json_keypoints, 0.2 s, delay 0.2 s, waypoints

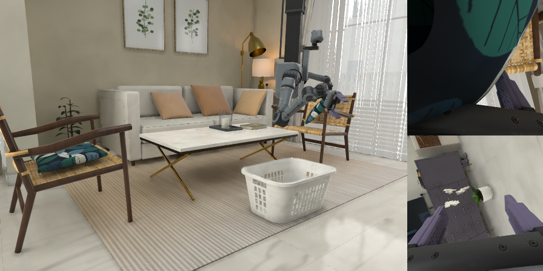R 397 -699 684, 55 -70 -46, -28 36 -89, 94. L 237 894 677, 1 85 -53, -90 24 36, 72. Base. Camera 428 -2434 815, -44 88 -18, 89 45 1
{"right": {"points": [330.8, -615.3, 738.6, 412.8, -719.7, 734.3, 380.4, -678.7, 632.9]}, "left": {"points": [235.8, 792.2, 740.4, 195.3, 904.7, 693.3, 278.2, 882.9, 659.9]}, "base": [0.0, 0.0, 0.000]}

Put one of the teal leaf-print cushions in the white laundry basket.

{"right": {"points": [330.8, -614.8, 738.6, 412.7, -719.3, 734.2, 380.2, -678.4, 632.9]}, "left": {"points": [209.8, 784.1, 850.2, 191.1, 883.6, 773.8, 265.8, 851.6, 758.5]}, "base": [-0.1, 0.0, 0.000]}
